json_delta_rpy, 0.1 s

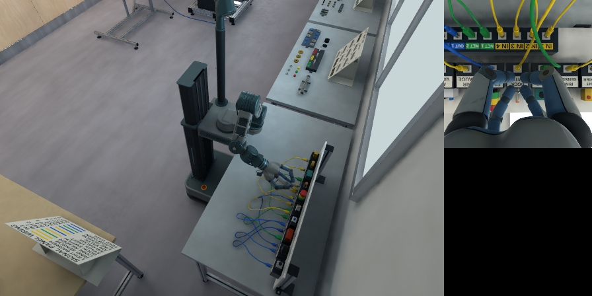R 532 -293 187, 89 -1 -45, 33 70 63, 22, tips 0 -21 156, 19 0 155, 0 19 155, -20 0 155. Base. Camera 497 -1027 1385, -25 54 -81, 91 41 -1

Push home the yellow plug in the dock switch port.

{"arm": {"position": {"x": 3.8, "y": -0.1, "z": -4.8}, "grip": 0.19}}
